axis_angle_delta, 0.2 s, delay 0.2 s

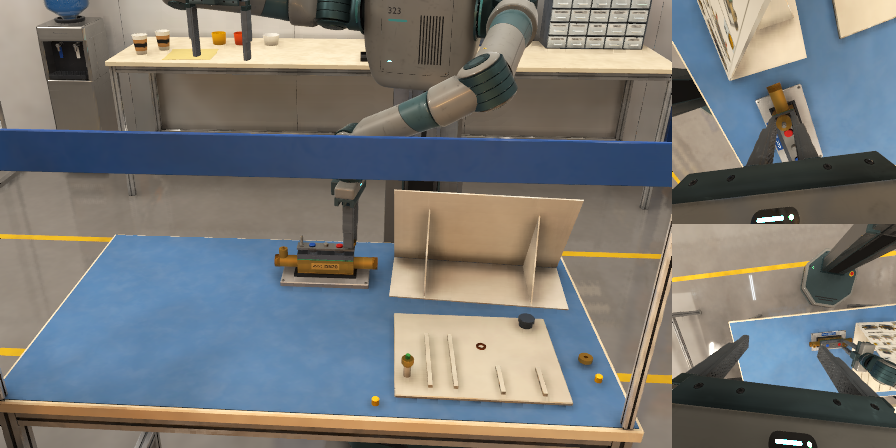R 385 -436 519, 0 0 -100, 0 100 0, 128. L 483 -68 105, 0 0 -100, 100 5 0, 27. Base. Camera 1882 363 889, -85 -28 -45, -32 95 0

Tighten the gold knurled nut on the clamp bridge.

right position: 0.0 0.0 0.0
left position: 0.0 0.0 0.4; rotation: 0.72 0.68 -0.16 0.1; gripper: 4.2
base: 0.0 0.0 0.0
